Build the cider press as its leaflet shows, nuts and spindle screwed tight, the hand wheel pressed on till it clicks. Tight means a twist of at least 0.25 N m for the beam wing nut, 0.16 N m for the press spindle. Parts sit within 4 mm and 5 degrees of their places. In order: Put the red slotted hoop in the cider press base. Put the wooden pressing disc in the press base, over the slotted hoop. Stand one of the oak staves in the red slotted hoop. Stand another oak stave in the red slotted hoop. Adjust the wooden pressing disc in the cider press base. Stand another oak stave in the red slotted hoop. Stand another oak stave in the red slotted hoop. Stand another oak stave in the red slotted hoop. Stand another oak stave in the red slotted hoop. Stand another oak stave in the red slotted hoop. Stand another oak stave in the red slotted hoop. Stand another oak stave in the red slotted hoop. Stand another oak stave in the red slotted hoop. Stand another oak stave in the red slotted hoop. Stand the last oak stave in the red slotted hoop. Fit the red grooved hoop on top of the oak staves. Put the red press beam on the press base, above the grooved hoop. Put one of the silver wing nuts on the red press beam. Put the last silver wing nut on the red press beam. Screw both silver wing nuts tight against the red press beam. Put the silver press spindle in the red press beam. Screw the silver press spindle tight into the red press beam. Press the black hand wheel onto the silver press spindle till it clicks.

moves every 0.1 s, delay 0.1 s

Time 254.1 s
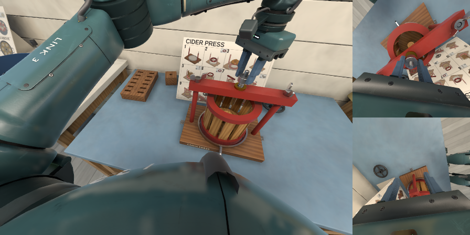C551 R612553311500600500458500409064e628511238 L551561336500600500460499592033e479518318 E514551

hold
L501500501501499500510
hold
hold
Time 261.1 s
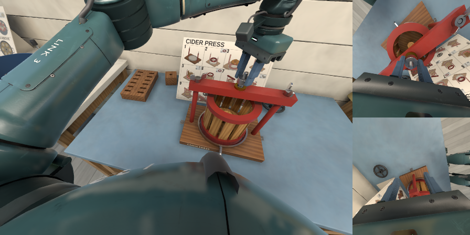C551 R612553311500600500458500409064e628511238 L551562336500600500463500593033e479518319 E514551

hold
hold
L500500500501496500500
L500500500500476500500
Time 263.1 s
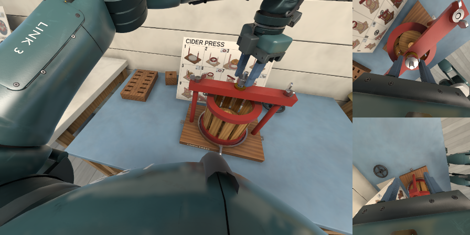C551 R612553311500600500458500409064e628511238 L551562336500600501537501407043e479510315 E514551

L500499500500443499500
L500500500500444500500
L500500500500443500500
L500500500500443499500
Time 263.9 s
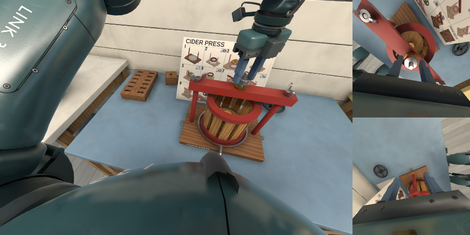C551 R612553311500600500458500409064e628511238 L551562336500600502593500536043e480503311 E514551

hold
hold
hold
L500500500500500500460
L500500500500500500460
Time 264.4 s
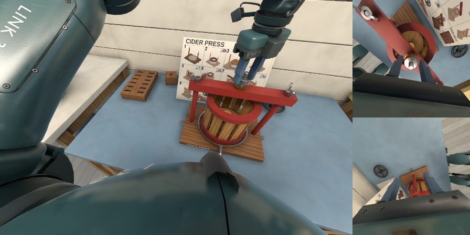C551 R612553311500600500458500409064e628511238 L551562336500600502593499538043e480503311 E514551

L500500500500500500461
hold
hold
hold
L500500500500513500500
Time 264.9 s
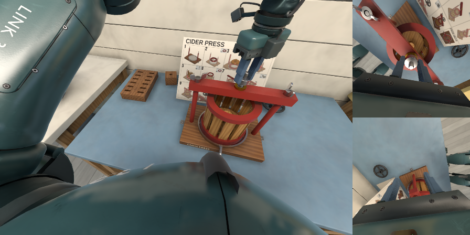C551 R612553311500600500458500409064e628511238 L551562336500600502593500538033e480503311 E514551

L500500500500536500500
L500500500500551501500
L500500500500556501500e500506504
L500500500500557501500
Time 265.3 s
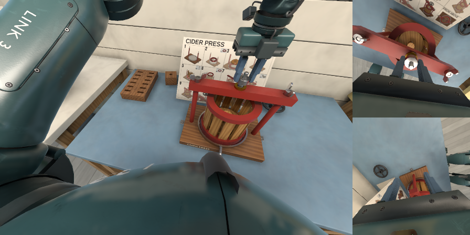C551 R612553311500600500458500409064e628511238 L551562336500600501599500483033e479505312 E514551

L500500500500557501500
L499500500501557501500
L499500500501557501500
L499500500501558501500
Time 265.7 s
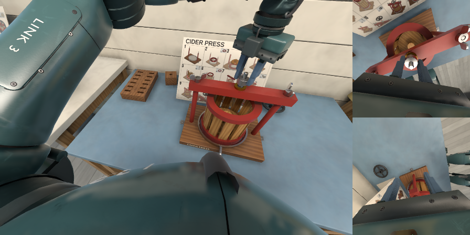C551 R612553311500600500458500409064e628511238 L551562336501600501552500414033e479508315 E514551

L499500501501558501500
L499500501501557501500e501504501
L499500501501556501500
L499500501502557501500
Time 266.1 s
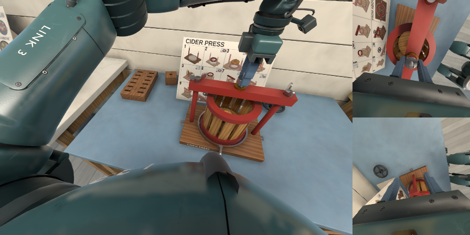C551 R612553311500600500458500409064e628511238 L551562336501600500468500405033e478511316 E514551

L499500502502557501500
L499500502501557501500
L499500502501557500500
L499500502501557500500
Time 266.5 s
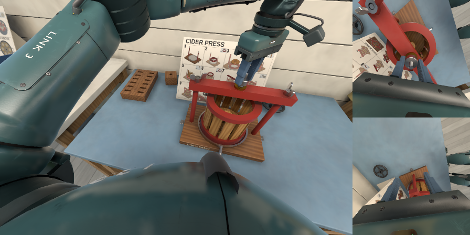C551 R612553311500600500458500409064e628511238 L551562336500600501408500462033e479514317 E514551

L500500502501557500500
L500500502501557500500
L500500502501557500500e500501501
L500500502501557500500
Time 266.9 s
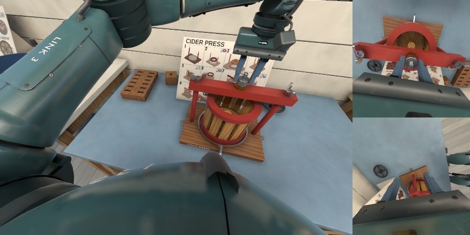C551 R612553311500600500458500409064e628511238 L551563336500600500410500545033e479517319 E514551

L501500502501557500500
L501500502501544500500
L501500502501522500500
hold
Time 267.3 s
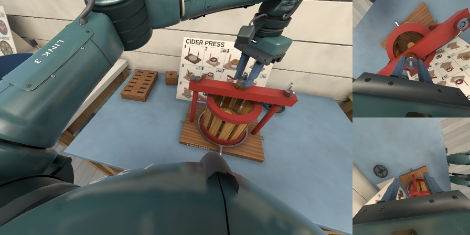C551 R612553311500600500458500409064e628511238 L551563336500600500461500592033e479519319 E514551

hold
L501500502501499500510
hold
L501500500501500500500
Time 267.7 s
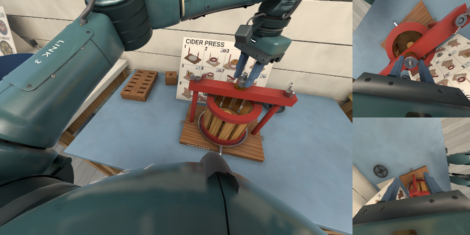C551 R612553311500600500458500409064e628511238 L551563336500600501463499593043e479519319 E514551

hold
L500500499500496500500
L500500500500476500500
L500500500500455500500
